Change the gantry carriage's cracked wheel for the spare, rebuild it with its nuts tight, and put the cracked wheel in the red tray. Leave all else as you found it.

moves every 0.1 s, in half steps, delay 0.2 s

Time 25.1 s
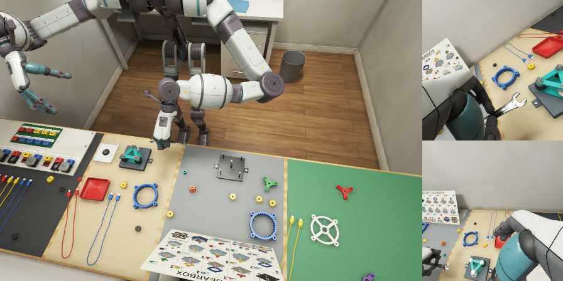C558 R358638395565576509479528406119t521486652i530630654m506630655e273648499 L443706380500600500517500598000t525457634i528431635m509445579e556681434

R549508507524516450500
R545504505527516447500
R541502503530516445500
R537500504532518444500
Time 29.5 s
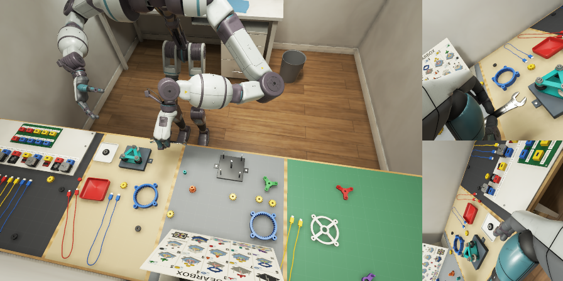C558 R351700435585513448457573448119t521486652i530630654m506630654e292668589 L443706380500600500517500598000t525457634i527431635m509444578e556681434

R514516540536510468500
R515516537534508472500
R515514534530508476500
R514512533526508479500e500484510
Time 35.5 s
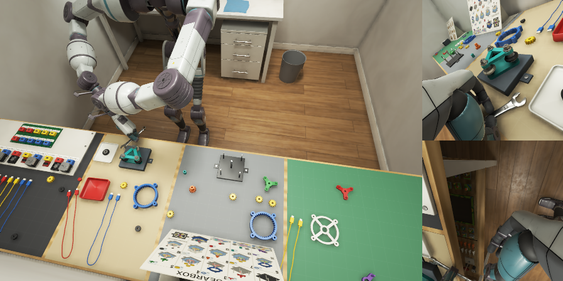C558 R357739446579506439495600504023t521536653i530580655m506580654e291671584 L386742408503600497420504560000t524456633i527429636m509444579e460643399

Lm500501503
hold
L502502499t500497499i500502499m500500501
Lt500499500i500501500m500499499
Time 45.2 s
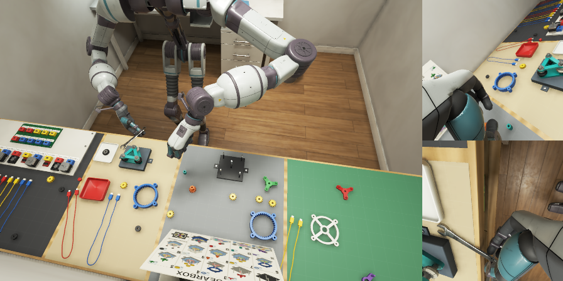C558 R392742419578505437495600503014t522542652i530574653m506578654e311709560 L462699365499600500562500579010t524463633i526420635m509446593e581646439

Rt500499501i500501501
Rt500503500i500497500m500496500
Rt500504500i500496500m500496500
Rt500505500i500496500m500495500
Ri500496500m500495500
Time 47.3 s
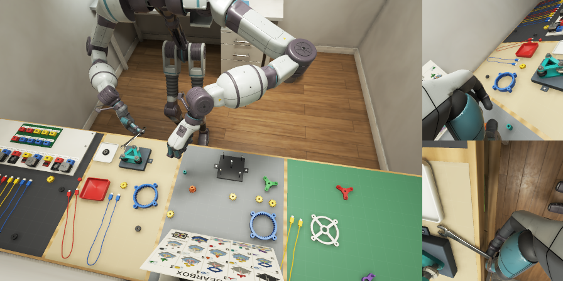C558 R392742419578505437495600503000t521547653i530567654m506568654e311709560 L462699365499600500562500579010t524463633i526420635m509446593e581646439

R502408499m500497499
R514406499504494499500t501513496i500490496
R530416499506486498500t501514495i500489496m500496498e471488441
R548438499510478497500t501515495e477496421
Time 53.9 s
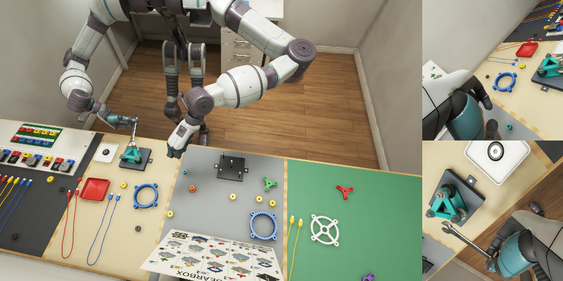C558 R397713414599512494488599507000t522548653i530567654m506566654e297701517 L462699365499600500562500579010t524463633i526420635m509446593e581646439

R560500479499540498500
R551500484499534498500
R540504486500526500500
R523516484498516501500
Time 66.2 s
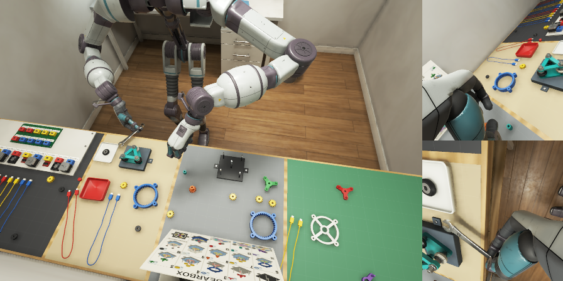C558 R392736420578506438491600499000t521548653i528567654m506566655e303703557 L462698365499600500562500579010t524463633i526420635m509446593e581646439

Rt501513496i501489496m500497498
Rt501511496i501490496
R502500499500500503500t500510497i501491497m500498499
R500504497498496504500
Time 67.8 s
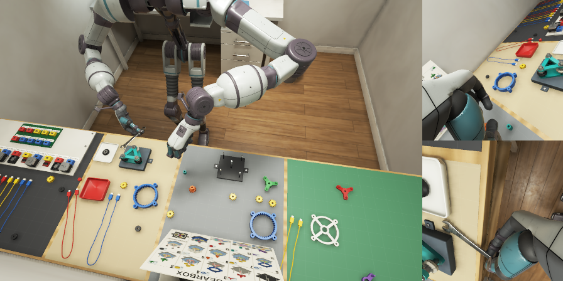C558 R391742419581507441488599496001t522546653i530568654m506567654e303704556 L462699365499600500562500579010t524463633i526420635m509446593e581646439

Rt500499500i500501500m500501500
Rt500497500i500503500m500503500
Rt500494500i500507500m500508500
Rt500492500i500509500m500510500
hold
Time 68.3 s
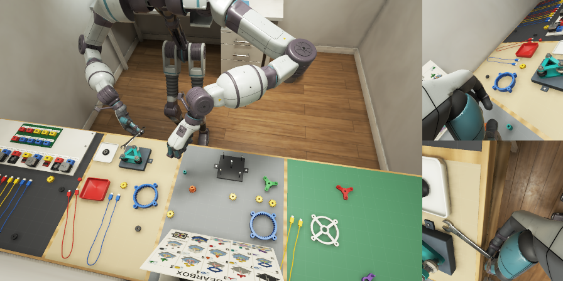C558 R392742419581507441488599496005t522544653i530570654m506569654e303704556 L462699365499600500562500579010t524463633i526420635m509446593e581646439

Rt500497500i500503500
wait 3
Lt505498501i499496503m500500502
Lt531484503i497473510m499497521
Lt552462494i502437506m497467554
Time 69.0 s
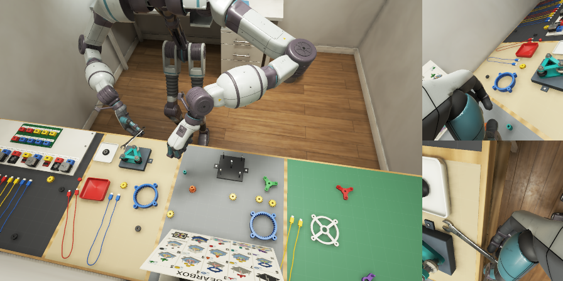C558 R391742419581507441488599496022t522537653i530579654m506579654e303704556 L462699365499600500562500579010t524463633i526420635m509446593e581646439

Lt552443477i506422488m497404552
Lt526435462i512438475m499372506
Lt496444462i511469479
Lt485465475i507488489
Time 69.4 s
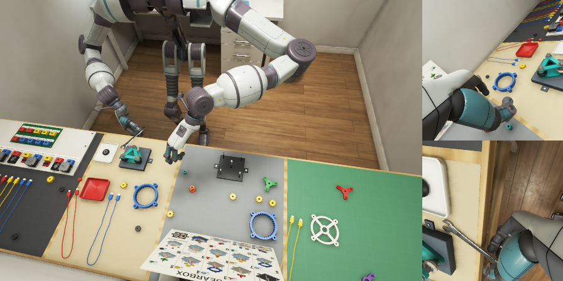C558 R392742419581507441488599496022t522537653i530579654m506579654e303704556 L462699365499600500562500579026t578428629i526356642m505407651e581646439

Lt492487489i501500501m500493494
Lt496508507i493525522m499527518
Lt493528517i488564536m499585524
Lt480544516i491599527m502620483
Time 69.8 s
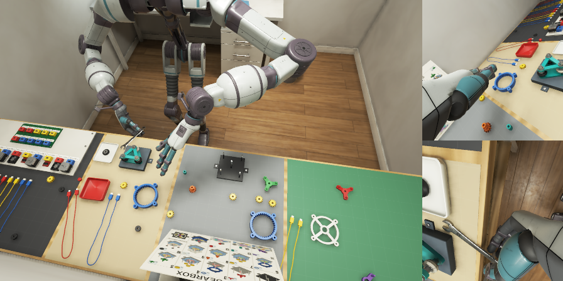C558 R391742419581507441488599496022t522537653i530579654m506579654e303704556 L462698365499600500562500579034t577373591i537325621m506313629e581646439

Lt465553503i497585509m503594448
Lt467543494m504541449
Lt477526495i501516496
Lt489511496i501505498m500503491
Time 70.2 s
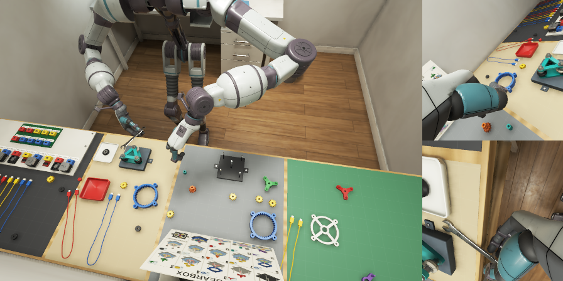C558 R391742419581507441488599496022t522537653i530579654m506579654e303704556 L462699365499600500562500579000t555416608i525422658m507437621e581646439

Lt493503496m501500494
R491498508t500497500i500503500m500503500 L484502503497498500500t497503498
R471496521t500493500i500507500m500507500 L459506507494496502500t498502497i500501500
R449492539t500490500i500510500m500510500 L429510517493492503500t499501498
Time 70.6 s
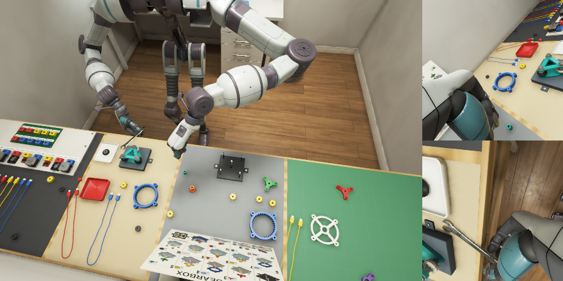C558 R392742419581507441488599496022t522537653i530579654m506579654e303704556 L462699365499600500562500579000t533443603i526439654m508446596e581646439

R429486552t500489500i500511500m500511500e436408544 L404512521489490506500
R429480555503494503500t500489500i500511500m500511500e423388529 L390514523488488507500
R440472543506484508500t500489500i500511500m500510500e419384499 L387516522488488507500i500501500
R460466524509472514500t500489500i500510500m500510500e427400461 L387516522488486507500
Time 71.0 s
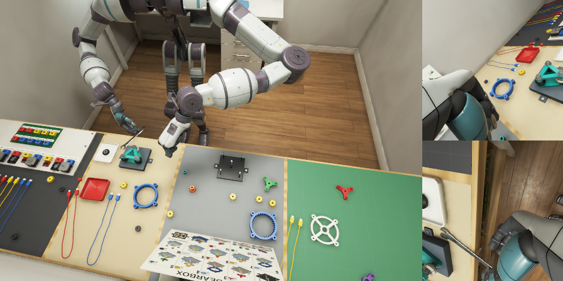C558 R382740426580508441488599496042t522527653i530589654m506590654e295693563 L449700367497600495558506581000t530445600i526440654m509445593e574653434

R480464504512462518500t500489500i500510500m500511500e444434434 L388518524487486506500i499500500
R494462492513456523500t500489500i500510500m500511500e464468421 L390518523487488506500
R498460491513452526500e487504423 L392516523487488506500i500501500
R501460492510452528500e498520424 L395514523487488506500
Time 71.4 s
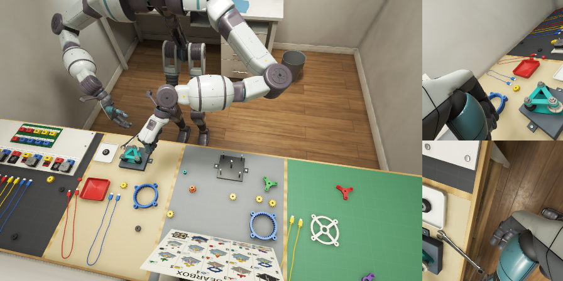C558 R374735433587516452481598499066t521515653i530601654m506601655e281673557 L429703371493599488550514585000t530445600i526440654m509445593e557665424

R502460490507450528500 L392514526485488504500
R501458489505448529500 L391516524485488504500e384554478
R503458487505448532500 L395516520487488506500e387548484
R506458488502448532500 L411520518488490504500i500501500e404538490
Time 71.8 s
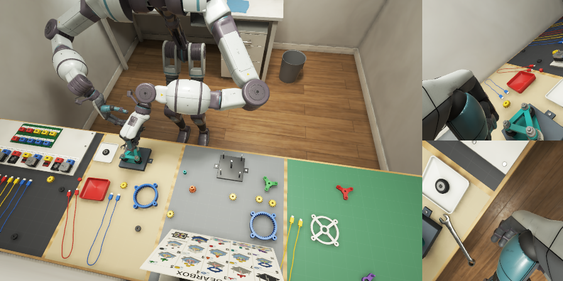C558 R374728433592535483464593498084t521506653i530610654m506610655e279674542 L407706376490597478542524588000t530445600i526440654m509445593e535677418

R507458489500448531500 L439530514491492502500
R507460489497448531500 L468544508i500501500
R504460486494448531500 L488554504
R499462480490450529500e513494415 L498554501498500501500e505520516
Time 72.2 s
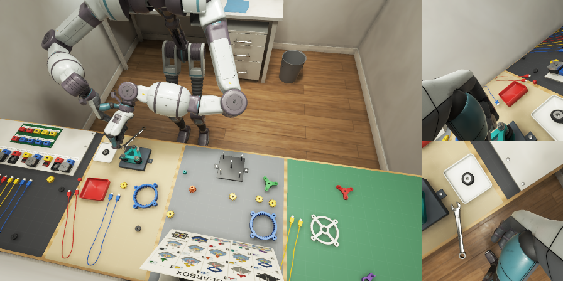C558 R373720433580557519446582482084t521506653i530610654m506610655e281678523 L385711380490594469534533588000t530446600i526440654m509445593e515686416

R486466470486450527500e497464423 L500532500
R474470462485450525500e488446435
R461474455482450522500e489452452
R453476448480452519500e491464474
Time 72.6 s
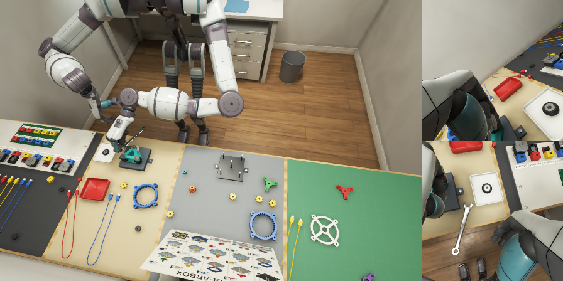C558 R372713430556573539441568457084t521506653i530610654m506610655e282676505 L384720380490594467533534588000t530446600i526441653m509445593e514690418

R449480446475452517500
R447478445474452516500
R446482446474452513500
R445482444472452510500
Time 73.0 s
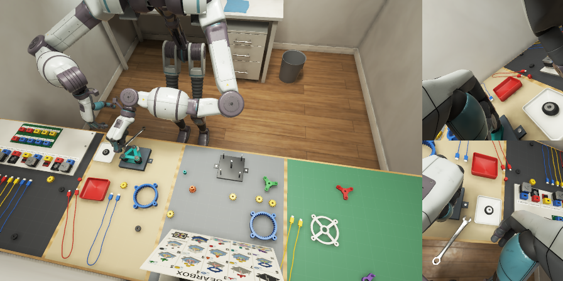C558 R363709421532584544450554433084t521506653i530610654m506610655e280668499 L384720380490594468533534588000t530445600i526441653m509445593e514690418

R446480446471452508500e479476535 L500500500
R444480447469452507500e480478542
R443482449468454502500
R440482448469454500500
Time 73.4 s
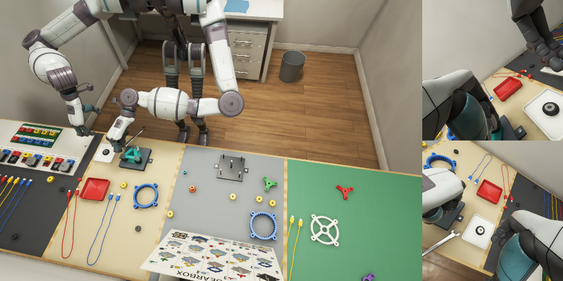C558 R351705410510593535474536410084t521506653i530610654m506610655e277662502 L384720380489594468533534588000t530445600i526441653m509445593e514690418

R441482450471452496500
R445484452472454494500
R452486459477462493500
R463490471482474494500
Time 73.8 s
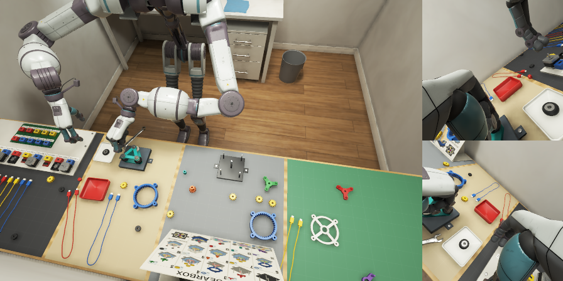C558 R338701398498599516505516401084t521506653i530610654m506610655e273656511 L384720380489594468533534588000t530445600i526441653m509445593e514690418

R482496484489488496500
hold
hold
R500500500500500500500
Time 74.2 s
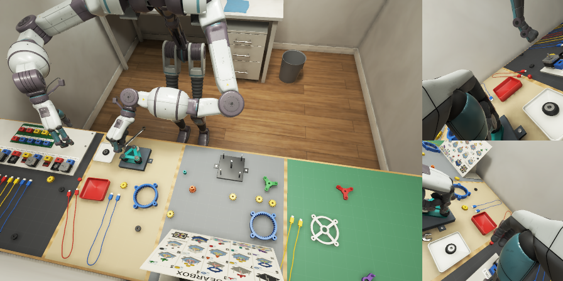C558 R329699390500600501530501405084t521506653i530610654m506610655e271652516 L384720380489594468533534588000t530445600i526441653m509445593e514690418

R500500500
hold
L501500489
L507500461
L516500446
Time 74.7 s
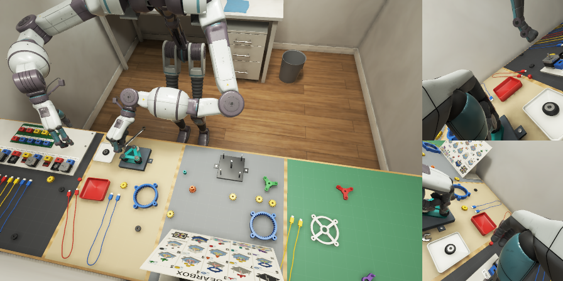C558 R329699390500600500530500405084t521506653i530610654m506610655e271652516 L384720380489594468533534588000t530445600i526441653m509445593e514690418

L524500460
L536500487i500498501e535490502
L548506521i499497501e544496510
L531512542i500499500e526508513
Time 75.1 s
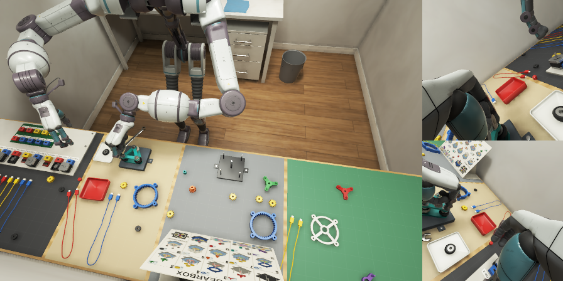C558 R329699390500600500530500405084t521506653i530610654m506610655e271652517 L385719373489594468533534588000t530446600i527445652m509445593e516688418

L482510541i500503499e478518505
L448502512e448512490
L460500473e466496486
L498502453e500488490
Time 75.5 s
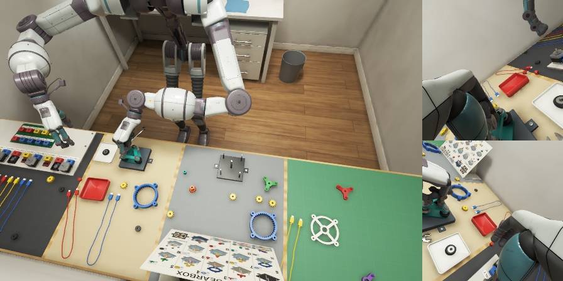C558 R330698390499600500530501405084t521506653i530610654m506610655e271653516 L390720378489594467533534588000t530446600i526440654m509445593e520689419

L525498461i500501500e524486498
L538500493i500499500e533494506
L543500527i500502499e541502516
L523502548i500503499e525510515
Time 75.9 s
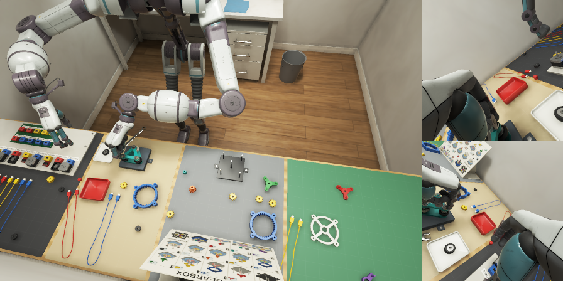C558 R329699390500600500530500405084t521506653i530610654m506610655e271653517 L385720372490594467533534588000t530446600i526439654m509445593e516688417

L476502543e477514503
L447502514e450512492
L460502476i500502499e464498488
L499504452i500501500e502488490
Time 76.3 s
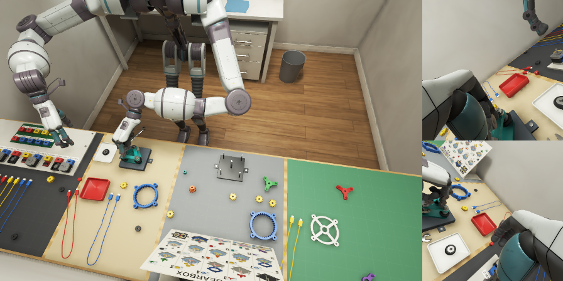C558 R330698390500600500530500405084t521506653i530610654m506610655e271653516 L391720377489594467533534588000t530445600i525438654m509445593e520689419

L525498461
L538500493
L544500529
L523502548
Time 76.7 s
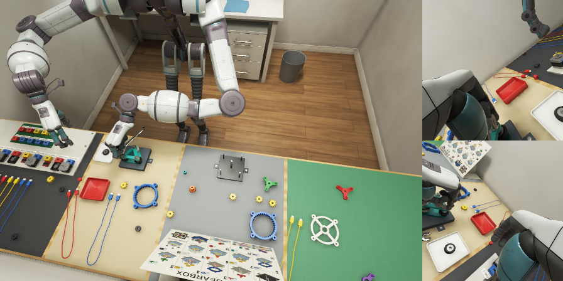C558 R329699390500600500530500405084t521506653i530610654m506610655e271653517 L385720372490594468533534588000t530445600i525438654m509445593e516688417

L477502545i501506498e478512502
L447500514i501506498e450506489
L461500475e466494486
L499504452i500501500e501488492
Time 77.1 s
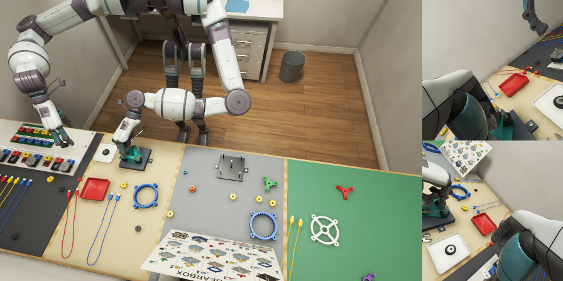C558 R330698390499600500530500405084t521506653i530610654m506610655e271653516 L390720378489594467532534588000t530445600i526439654m509445593e520689419

L525500461e524486498
L538500493i500499501e535494505
L547500526i500501500e544500513
L526500548
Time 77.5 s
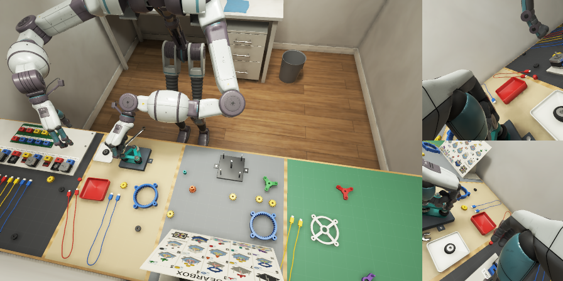C558 R329699390500600500530500405084t521506653i530610654m506610655e271653517 L385720372490594468533534588000t530445600i526439654m509445593e516688417

L477498545i501509497
L446498516
L461502475i500501500e466496486
L499502452i500499501e503482487
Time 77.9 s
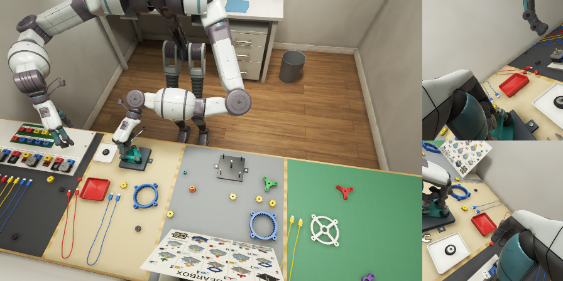C558 R330698390499600500530500405084t521506653i530610654m506610655e271653516 L390720378489594467533534588000t530446600i526440654m509445593e520689419

L527500460
L538498493
L544500529
L523500551i500504499
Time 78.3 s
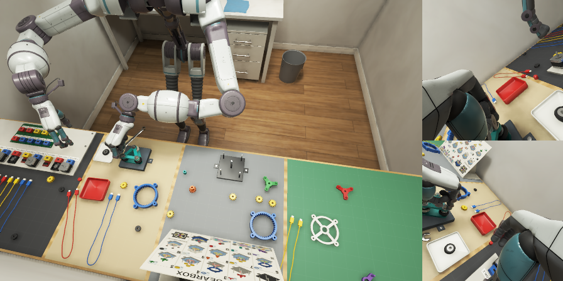C558 R329699390500600500530500405084t521506653i530610654m506610655e271653517 L385720372490594468533534588000t530446600i526439654m509445593e516688417

L475500546e478512502
L447498514i501505498e450506489
L463500473i500501500e467494485
L496504447i500501500e498486488
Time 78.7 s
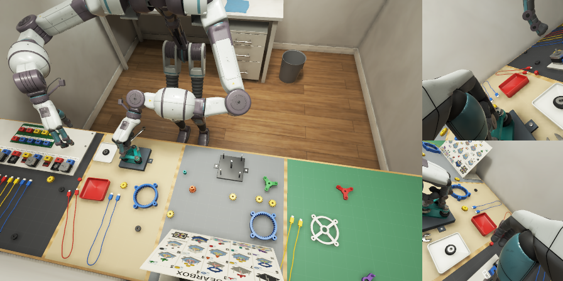C558 R330698390500600500530500405084t521506653i530610654m506610655e271653516 L391720377489594467533534588000t530445600i526439654m509445593e520689420

L511498440i500499501
L509498454
L504500479
L499500496
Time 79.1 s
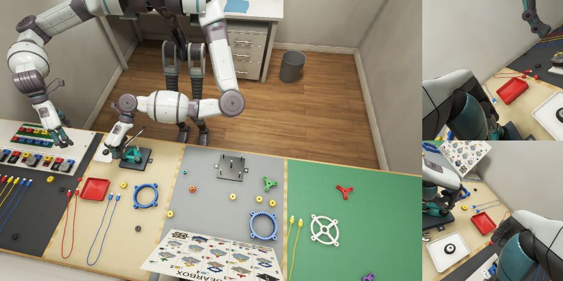C558 R329699390500600500530500405084t521506653i530610654m506610655e271653516 L385719370490594468533534588000t530445600i526441654m509445593e515687417

hold
hold
L513502516
L526502533
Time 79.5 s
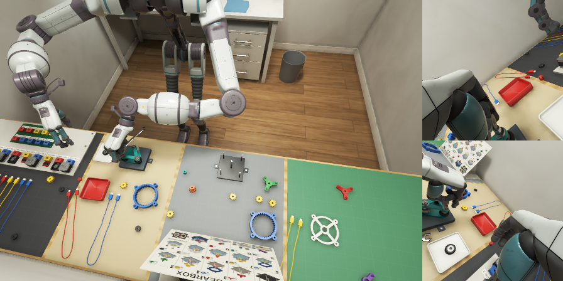C558 R329699390500600500530500405084t521506653i530610654m506610655e271653516 L385719367490594468533534588000t530445600i526441653m509445593e516687417

L536502551e538506515
L530500556i500502499e531504513
L489500547e490510503
L448498524i501507498e448514493
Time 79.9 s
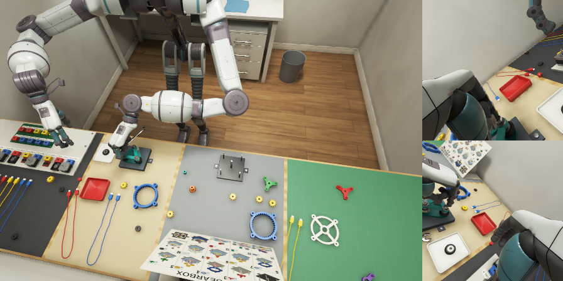C558 R329699390500600500530500405084t521506653i530610654m506610655e271653516 L388720371489594467533534588000t530445600i525436655m509445593e520688419

L452500482i500501500e456502487
L487502452e490488488
L520500455i500499500e519484495
L535498482
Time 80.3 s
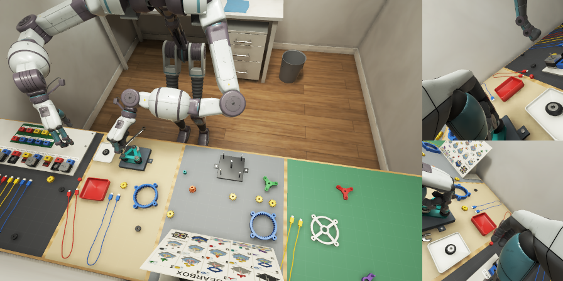C558 R329698390500600500530500405084t521506653i530610654m506610655e271653517 L384720378489594467533534588000t530445600i526441654m509445593e515690418

L542498517i500501500
L533500548i500502500
L491500549i501506498e494512505
L449498529i501506498e451510491
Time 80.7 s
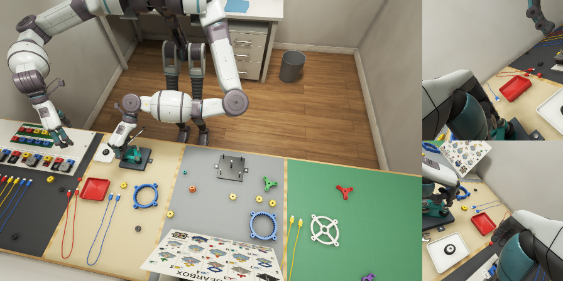C558 R329699390500600500530500405084t521506653i530610654m506610655e271653516 L389719372490594467533534588000t530445600i525435655m509445593e520688418

L453498484e457498486
L489502452i500499500e491488489
L520500455e520486496
L535500482e532492502
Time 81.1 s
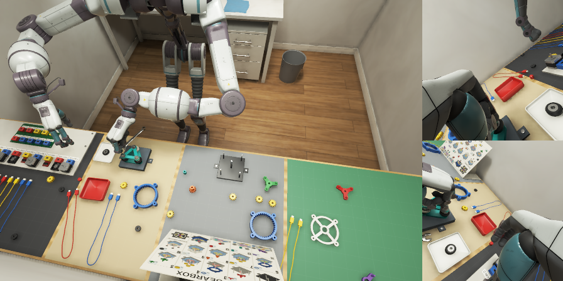C558 R329698390500600500530500405084t521506653i530610654m506610655e271653517 L384719378490594467533534588000t530446600i526441653m509445593e515689418

L544500519i499499500e540500511
L535500546i500503499e537506517
L492500550e493514508
L449498529e449514495
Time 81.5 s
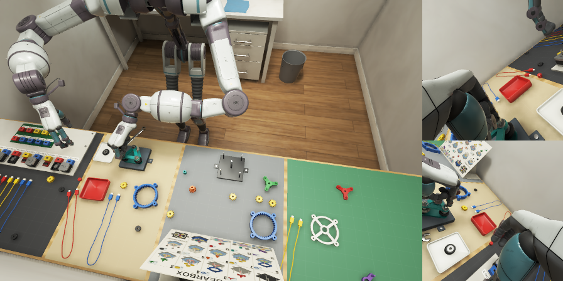C558 R329699390500600500530500405084t521506653i530610654m506610655e271653516 L389719372490594467533534588000t530446600i525435655m509445593e520687418

L455502485e457502488
L489502452i500499500e491488489
L520500455e520486496
L535498482e531492503
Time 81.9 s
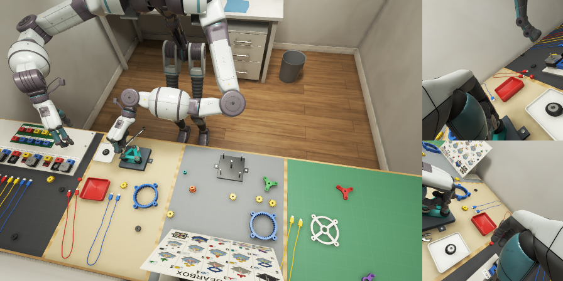C558 R329698390500600500530500405084t521506653i530610654m506610655e271653517 L384719378490594467533534588000t530446600i526441654m509445593e515689418

L544498519e540498511
L535502549i500501500e535508515
L489502550e493514508
L449500526i500501500e449514495
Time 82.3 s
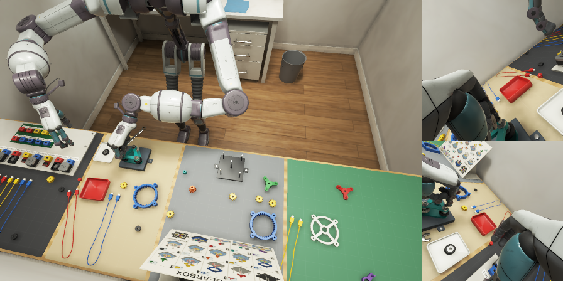C558 R329699390500600500530500405084t521506653i530610654m506610655e271653516 L389719372490594467532534588000t530446600i525436655m509445593e520687418

L455500482e457500488
L488504450e491490489
L508500440e508484491
L509498451e507488492
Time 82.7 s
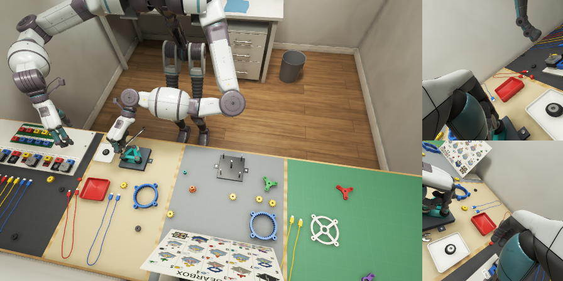C558 R329699390500600500530500405084t521506653i530610654m506610655e271653517 L384719378490594467533534588000t530446600i526440654m509445593e515689418

L504500473e505494496
hold
hold
hold
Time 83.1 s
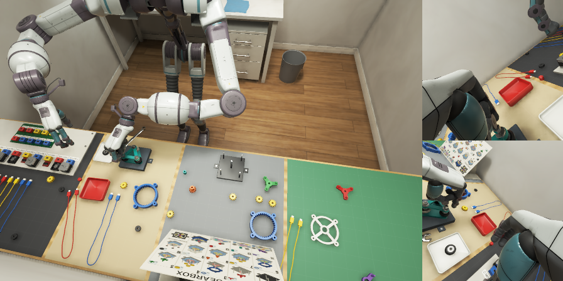C558 R330699390500600500530500405084t521506653i530610654m506610655e271653516 L385719367490594468533534588000t530445600i526440654m509445593e516687416

L503486503
L506472511
L511474527
L518490547e519502508
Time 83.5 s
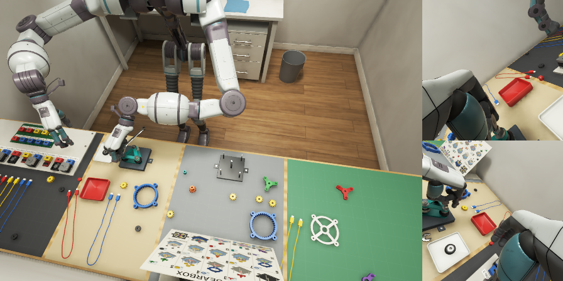C558 R329699390500600500530500405084t521506653i530610654m506610655e271653516 L385719368489594468533534588000t530445600i526440654m509445593e516687416

L528498570e527510514
L534498583e531514519
L533504579e528518521
L524506565e521514519
